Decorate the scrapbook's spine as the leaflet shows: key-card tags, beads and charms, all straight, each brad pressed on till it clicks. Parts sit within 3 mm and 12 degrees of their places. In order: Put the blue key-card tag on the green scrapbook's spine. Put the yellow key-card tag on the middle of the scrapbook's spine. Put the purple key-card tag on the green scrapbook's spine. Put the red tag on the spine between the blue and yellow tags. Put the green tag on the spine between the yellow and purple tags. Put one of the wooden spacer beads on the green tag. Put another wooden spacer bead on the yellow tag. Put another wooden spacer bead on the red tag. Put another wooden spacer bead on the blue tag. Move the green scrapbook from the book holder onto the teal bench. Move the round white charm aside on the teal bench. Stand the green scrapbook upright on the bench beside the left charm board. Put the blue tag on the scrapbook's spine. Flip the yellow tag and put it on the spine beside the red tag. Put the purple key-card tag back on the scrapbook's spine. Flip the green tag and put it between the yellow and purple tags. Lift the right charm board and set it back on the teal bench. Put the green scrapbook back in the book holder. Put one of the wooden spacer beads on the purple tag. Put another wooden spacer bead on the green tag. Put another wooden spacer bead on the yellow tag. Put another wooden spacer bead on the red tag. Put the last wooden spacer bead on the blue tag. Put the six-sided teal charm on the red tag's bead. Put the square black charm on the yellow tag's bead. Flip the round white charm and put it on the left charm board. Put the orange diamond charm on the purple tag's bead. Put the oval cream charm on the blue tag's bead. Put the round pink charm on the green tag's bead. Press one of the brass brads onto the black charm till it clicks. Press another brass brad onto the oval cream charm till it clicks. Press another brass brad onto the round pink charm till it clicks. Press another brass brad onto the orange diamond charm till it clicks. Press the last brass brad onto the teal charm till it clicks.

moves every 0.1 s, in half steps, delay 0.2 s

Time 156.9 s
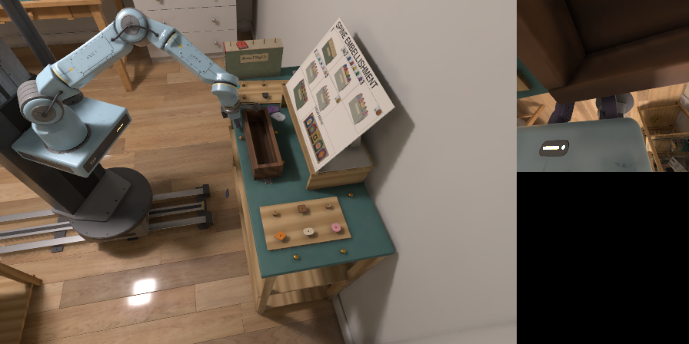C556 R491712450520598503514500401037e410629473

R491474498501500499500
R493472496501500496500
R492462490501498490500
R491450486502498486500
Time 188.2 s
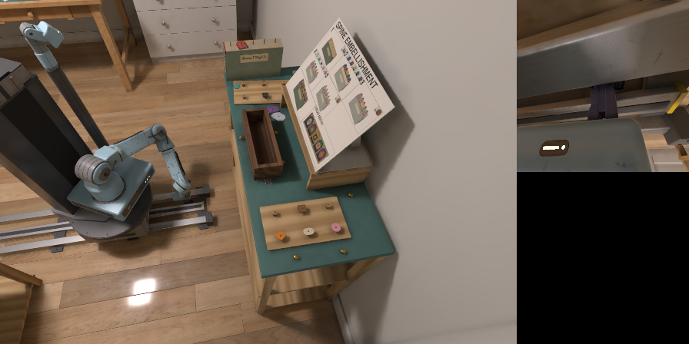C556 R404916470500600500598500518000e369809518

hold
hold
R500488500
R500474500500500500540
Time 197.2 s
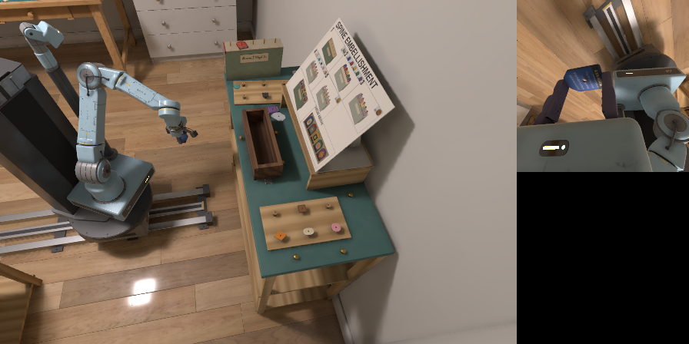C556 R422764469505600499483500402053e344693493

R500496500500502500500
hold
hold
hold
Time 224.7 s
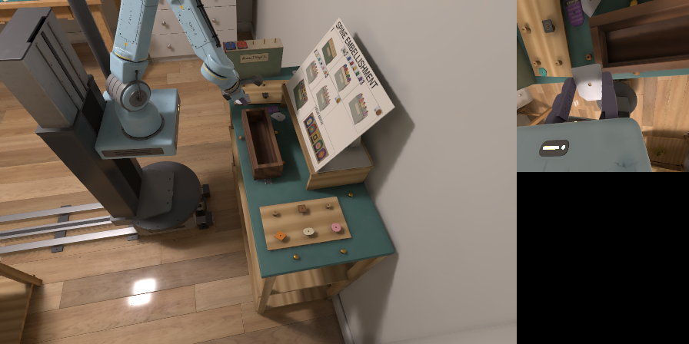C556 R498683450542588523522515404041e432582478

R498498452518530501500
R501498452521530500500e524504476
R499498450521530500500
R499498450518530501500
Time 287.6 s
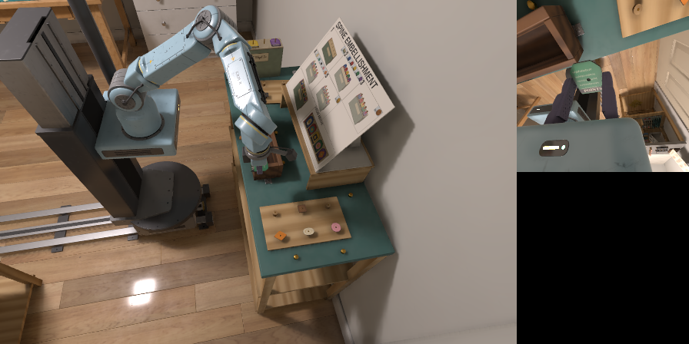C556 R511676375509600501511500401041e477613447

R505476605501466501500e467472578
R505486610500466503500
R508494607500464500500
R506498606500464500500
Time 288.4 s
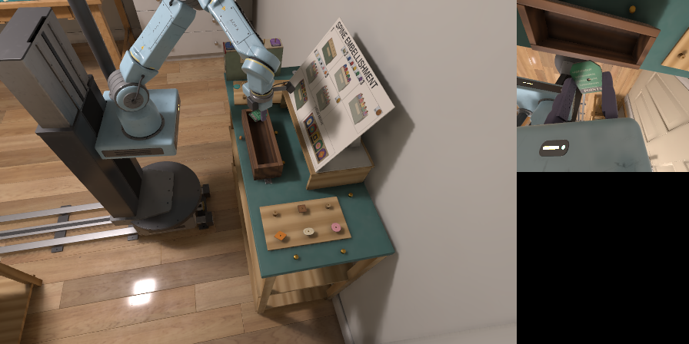C556 R513668420507600505560500420041e460599478

R508500604500464500500e462492547
R506500606500462500500e464494543
R506500606501462501500e465496538
R508500604503464500500e470498535
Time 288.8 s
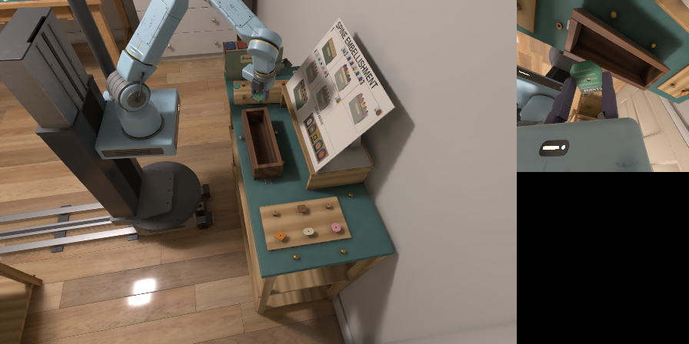C556 R515668443505600507580500441041e452598489

R509500609501464499500
R509500609500464500500
R508500607500464500500
R508500607500466500500
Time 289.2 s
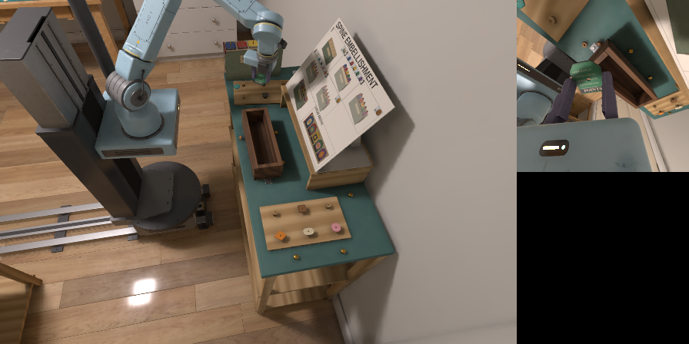C556 R516668467503600508594500465041e445597497

R506500606500468500500
R508502607501468501500e490518532
R508502607501470501500
R508502607500474500500
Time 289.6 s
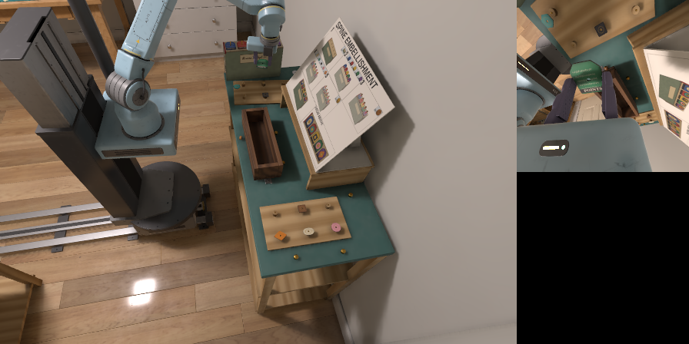C556 R518668490501600508600500490041e440598503

R508502604501476499500
R507504602501478499500
R506506595500482500500
R504508579500486500500
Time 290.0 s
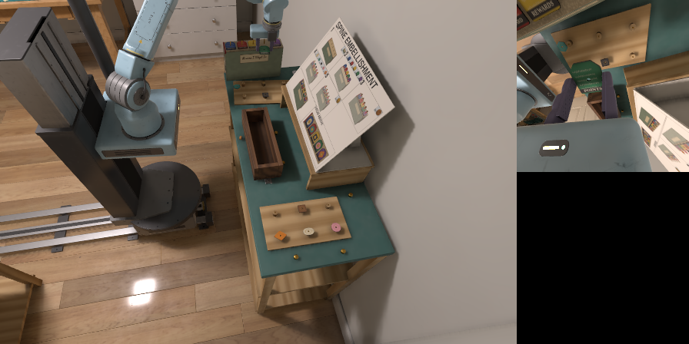C556 R519668514499600509599500510041e440603510

R503508557500490500500
R502508537
R501506523
R500504508
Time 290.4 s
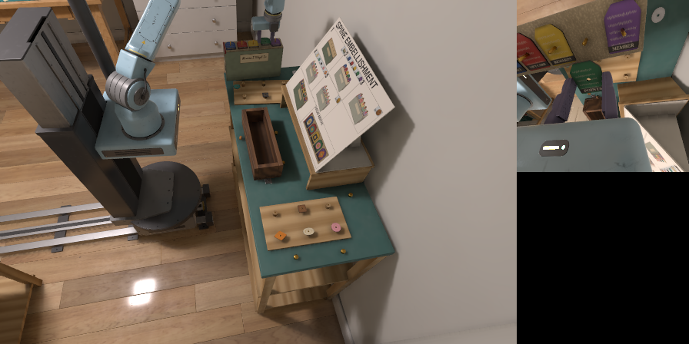C556 R520670529498600508598500520041e441608514

hold
hold
hold
R498498520
R497498538e498514514
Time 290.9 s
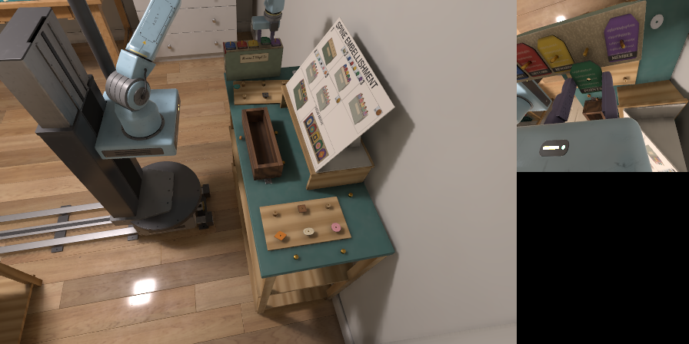C556 R520671531498600508598500520041e441609515

R497504538
R498510526
R499512513
R499514504
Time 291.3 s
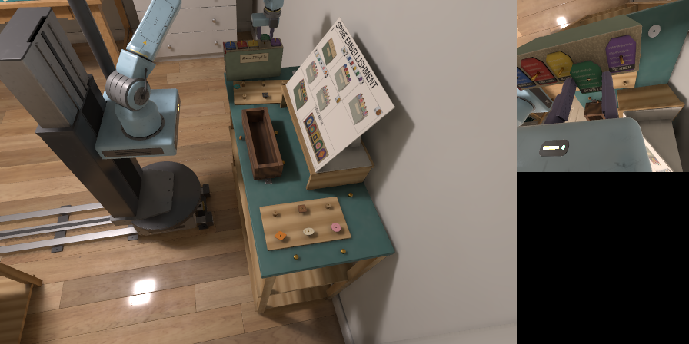C556 R520671537498600508598500520041e441611517

R500514500
R500516500
R500520500
R500518500
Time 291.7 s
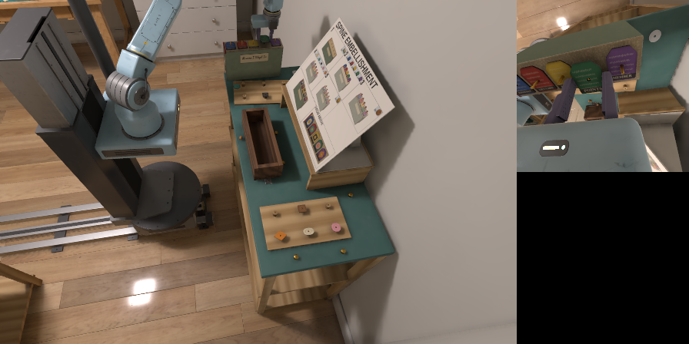C556 R520674539498600508598500520041e441613519

R500510500
hold
hold
R500500500500500500510
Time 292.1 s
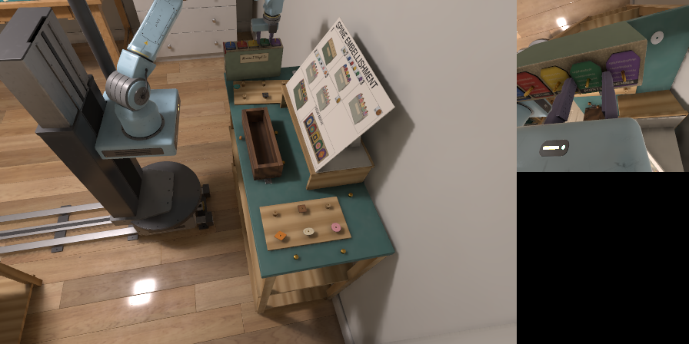C556 R520677539498600508598500520041e441614520

R500500500500500500507
hold
hold
R500498500
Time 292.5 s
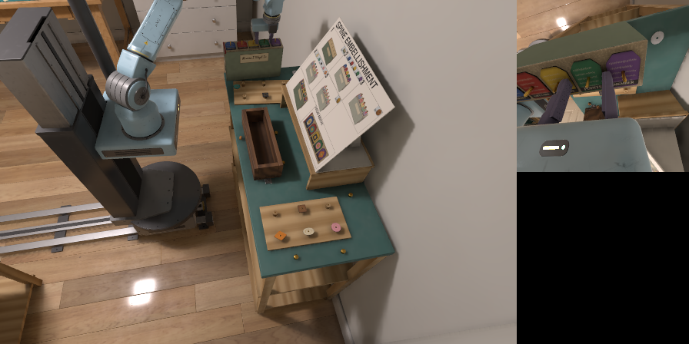C556 R520677539498600508598500520048e441614520

R503484500
R504468501
R504460498
R503458494501504499500
R499470480501516499500
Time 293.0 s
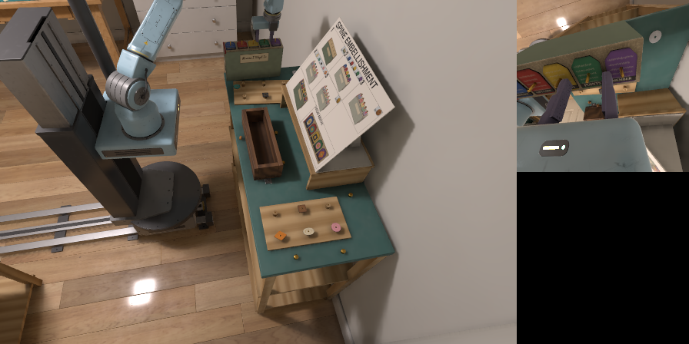C556 R520674539498600508598500520048e442613519

R491482468501528499500
R487490458501534499500
R487494455501536499500
R488496454501538496500
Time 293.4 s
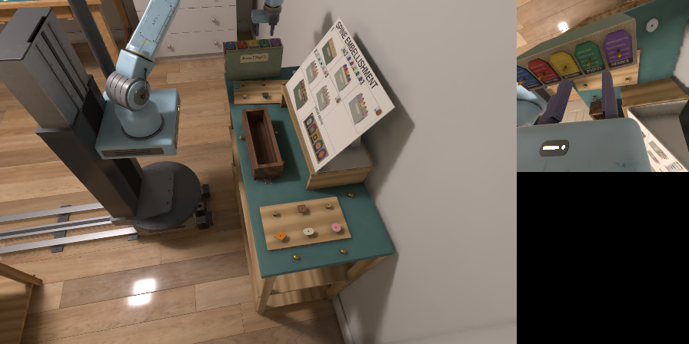C556 R520667535500600509600499508048e440608516

R487498452501538496500e470484503
R485496454501536499500
R485498454501538499500
R485498454500536497500
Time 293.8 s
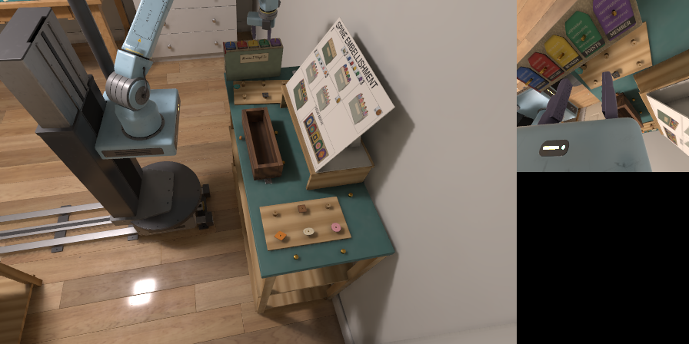C556 R517666525505599510598497480048e434604515

R485496454501538496500
R487496452503538497500
R487498452501536499500
R488498454500536497500
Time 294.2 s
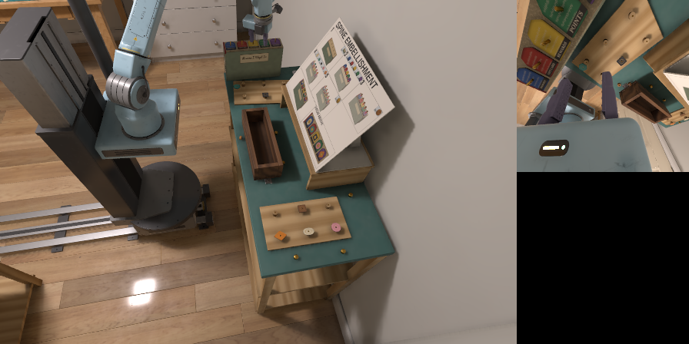C556 R514665515510599509588495453048e428601514

R487496452500538497500
R487496452501538499500
R488500454501536499460e489500503
R491502454501536499460e495504506
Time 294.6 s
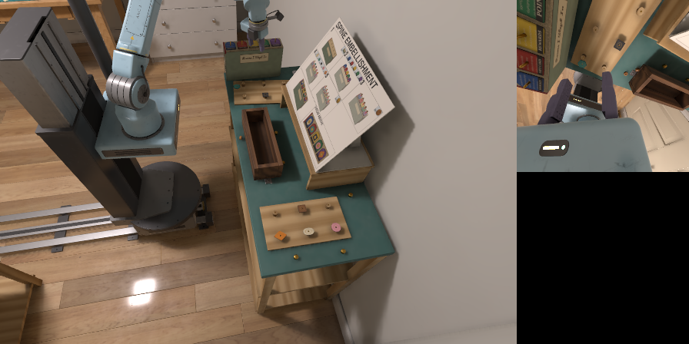C556 R511665504514599507571495430048e425598513

R494504454503538500460
R495504452503538500460
R495506452503536503500
R495508452503536503500
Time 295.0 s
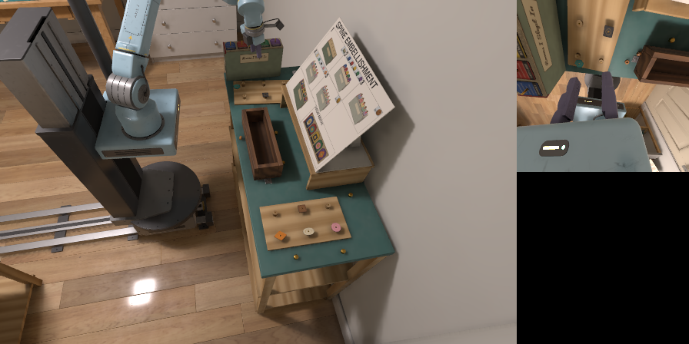C556 R509665494516599504549496413028e423598514

R499508453504536501500
R499508453504538501500
R501510452504538504500
R499510453504536504500
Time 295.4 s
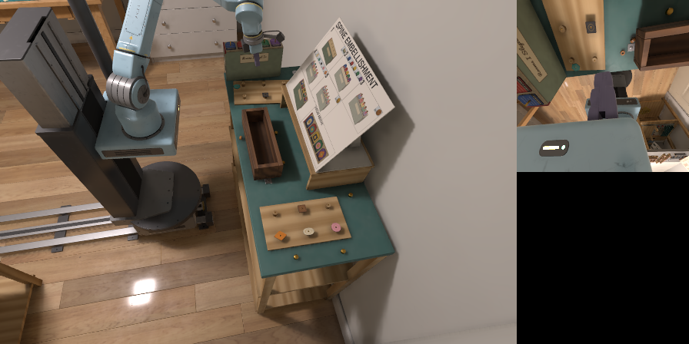C556 R508667483516599503523499403000e426598513

R499510450504536504500
R499508453503536503500e525510496
R501510455503536503500e527512497
R499510453503538503500
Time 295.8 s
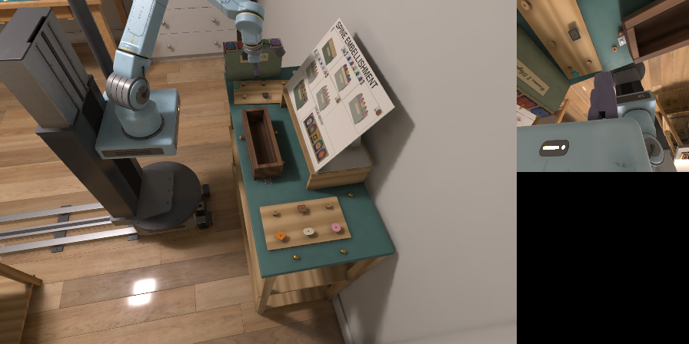C556 R508669473514599502495503400000e431599510

R499508453506536503500
R499510453506536503500
R501510452503536503500
R501510452503538503500
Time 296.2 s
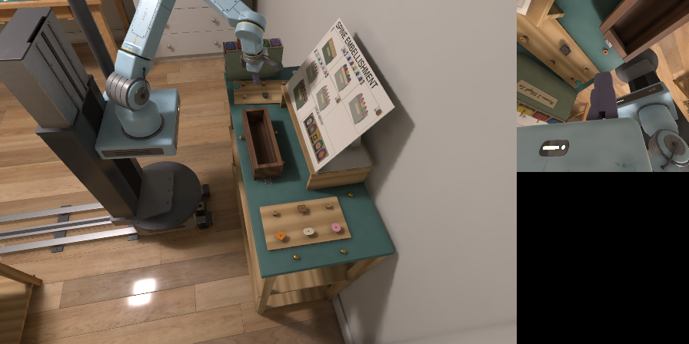C556 R508671463512599502467505406000e437601509

R499510453503538503500
R499510450504538504500
R501510452503536503500
R502510450503536503500e536514484
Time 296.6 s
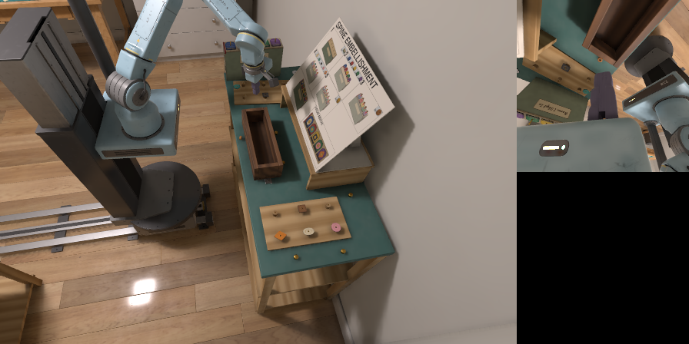C556 R508673452510599501441507419000e444602505

R501510457503534503500
R500506473501522501500
hold
R500500500
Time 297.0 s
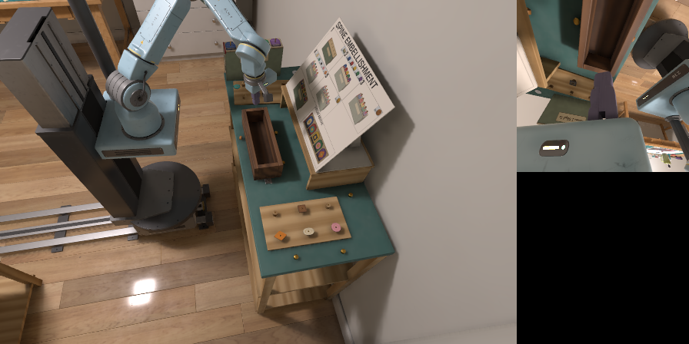C556 R508675442508600501422507438000e452604501

hold
R501502496500502500500
R500506479501516501500
R501510460500530503500
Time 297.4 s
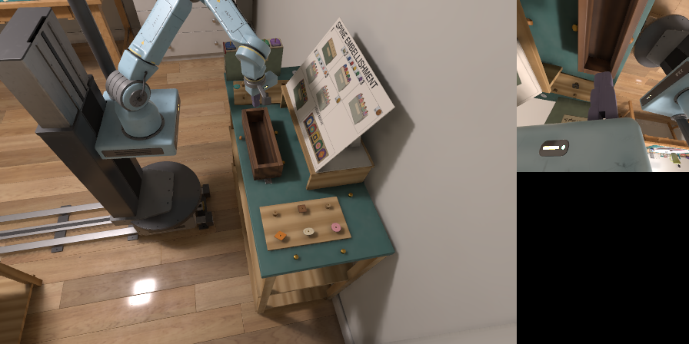C556 R508676440508600501420507441000e452605500

R502512450502536504500
R503512452502536504500
R503512449500536503500
R502512450500538503500
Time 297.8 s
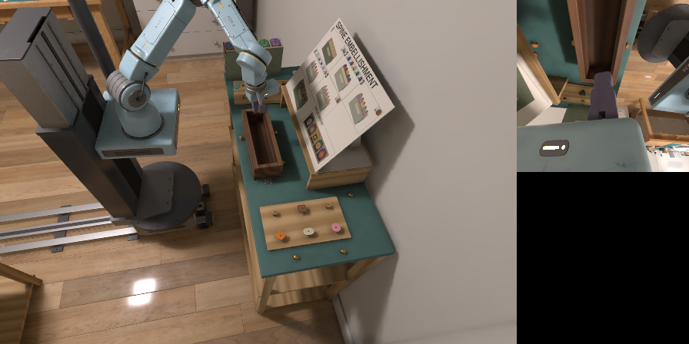C556 R508678433506600501410506457000e457606496

R503512449500538503500
R505512450500536503500e535522470
R503512452500536503500e534522469
R503512449500538503500e532518465
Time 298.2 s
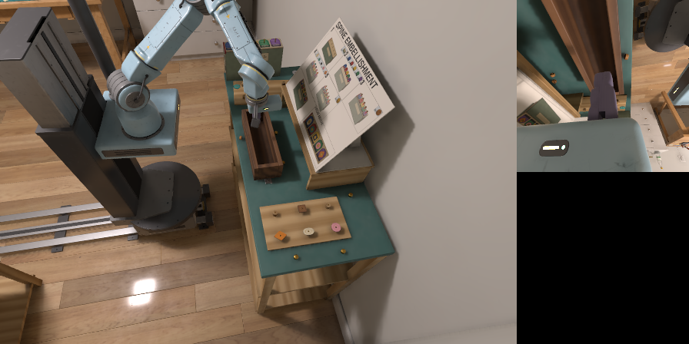C556 R509680422504600500401504484000e465609489

R505514447501538501500e531518460
R508514447501538501500
R513514444500536503500
R521514438500536503500
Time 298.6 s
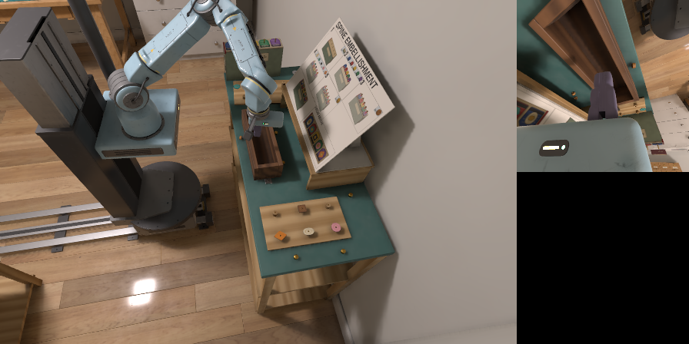C556 R510683411502600500401502513000e472614482

R529514432501536501500
R536514425500536500500
R541516426500534500500
R546516426500534500500
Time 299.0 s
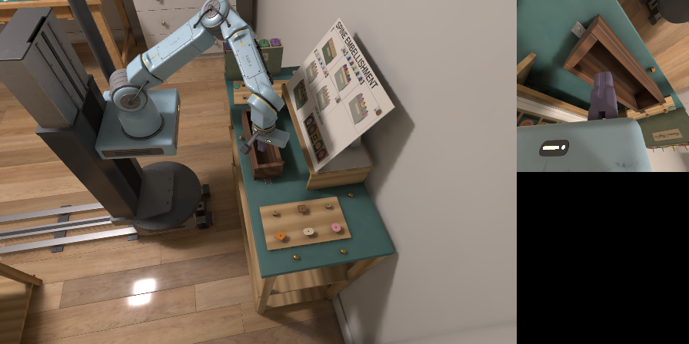C556 R514686397500600501408500540000e479619469

R545516424500532500500e528542419
R545516422500534500500
R548518424499534499500
R545516427499532499500
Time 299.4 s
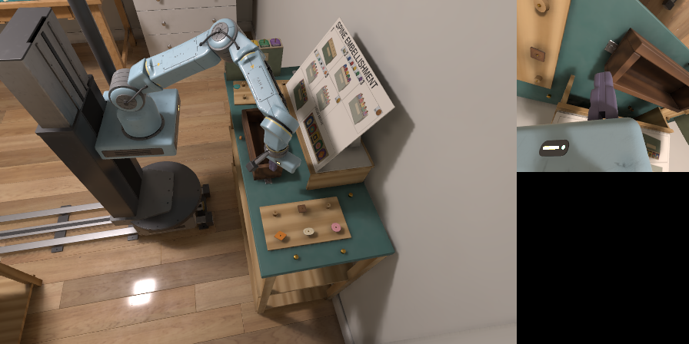C556 R524689381500600501422499562000e485626452

R540514436500526500500
R531512445500522500500
R525508461499518499500
R517504475499512499500
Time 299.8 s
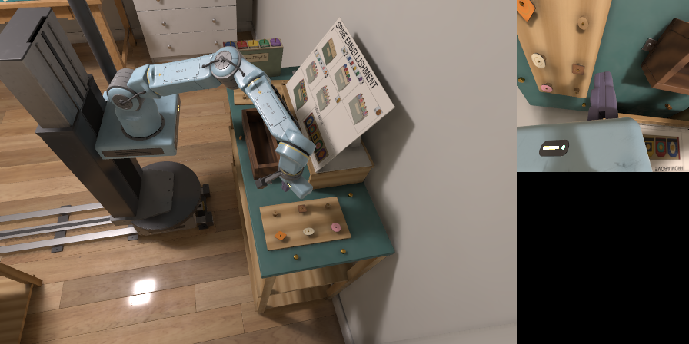C556 R533693365500600501439499579000e488635432

R508502488
R501502496500502500500
R500500500
hold
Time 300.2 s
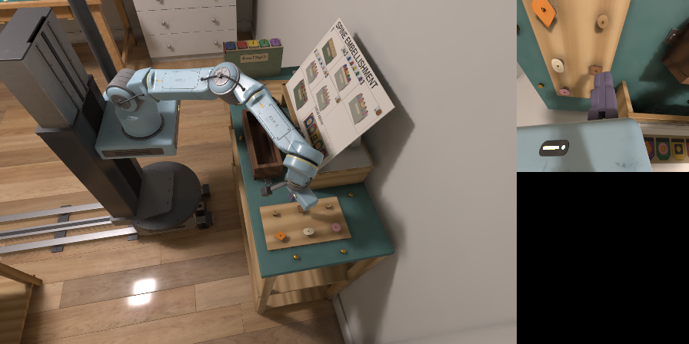C556 R537694359500600500446500584000e487640423

B499500500
B491499500
B478498500
B470497500
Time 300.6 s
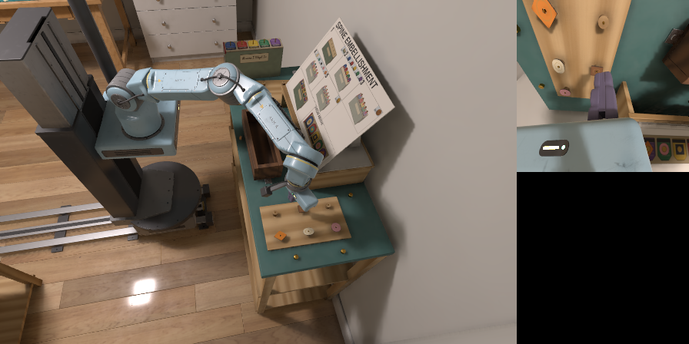C556 R537694359500600500447500585000e487640423

B472497500
B485499500
hold
hold
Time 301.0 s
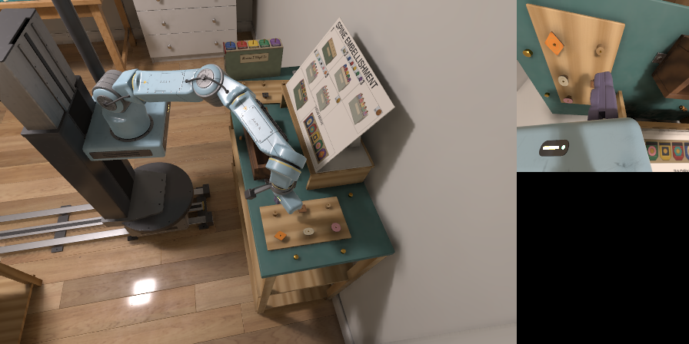C556 R525694356500600500447500585000e476640421

hold
hold
hold
R497510500500492500528
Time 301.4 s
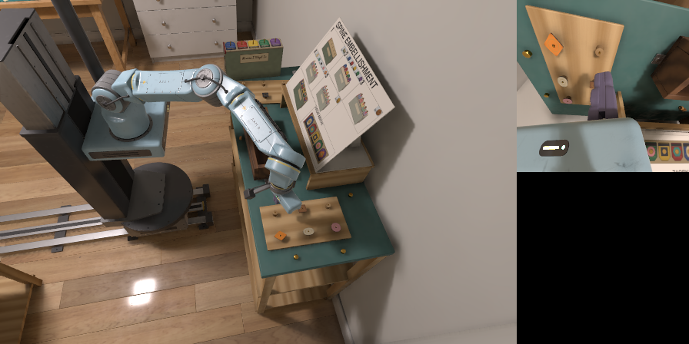C556 R525694356500600500447500585000e476640421

R494522500500482500500
R493536502500474500500
R489542501500468500500
R489540501500468500500
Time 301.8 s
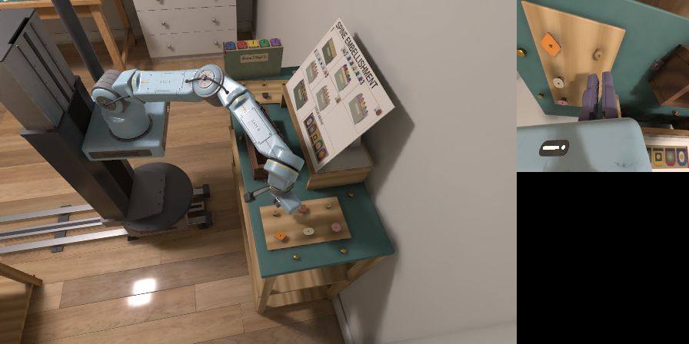C556 R525697357500600500439500579013e476641421

R493534502500474500500
R496530502500484500500
R500528500
R501528499
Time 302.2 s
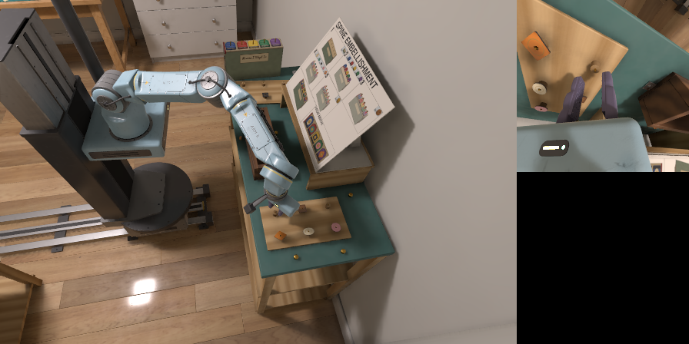C556 R523706357500600500424500565028e478644424

R501528499
R504520496
R505512494
R504506496
